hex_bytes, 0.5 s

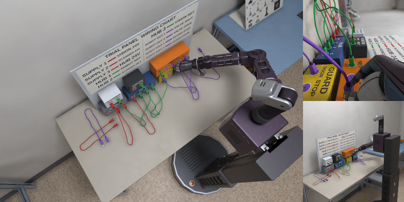R 149 1170 717, -58 67 47, -79 -30 -54, 3, tips 13 29 104, 13 50 105, 6 38 53, -9 35 47, -18 35 43. Base. Camera 1322, -1 92 38, 100 1 0

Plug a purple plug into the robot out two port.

7E88018197F17FF7DFFFF800800800800800800800800800800800800800800800800800800
